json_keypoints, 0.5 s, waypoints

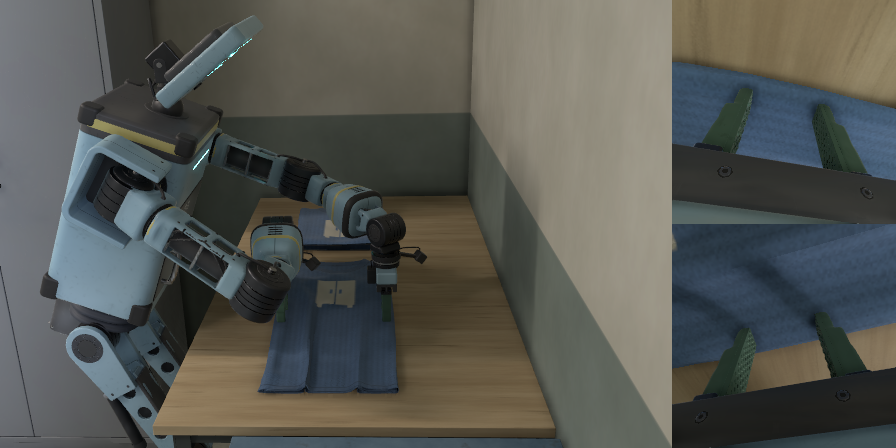R 320 -39 26, -1 -1 -100, 0 -100 1, 55. L 572 -34 23, 0 -1 -100, 0 -100 1, 55. Base. Camera 529 -1630 831, -4 94 -34, 100 3 -3
{"right": {"points": [320.9, -37.9, 146.2, 320.4, -1.8, 25.9, 320.2, -76.4, 26.6]}, "left": {"points": [572.4, -32.9, 142.6, 572.1, -72.0, 23.1, 572.0, 3.2, 22.1]}, "base": [0.0, 0.0, 0.000]}

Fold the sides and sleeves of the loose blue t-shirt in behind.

{"right": {"points": [320.6, -37.8, 140.3, 319.8, -1.7, 20.0, 320.3, -76.3, 20.7]}, "left": {"points": [572.5, -32.8, 135.7, 572.2, -72.1, 16.3, 571.7, 3.2, 15.2]}, "base": [-0.5, 0.4, 0.000]}
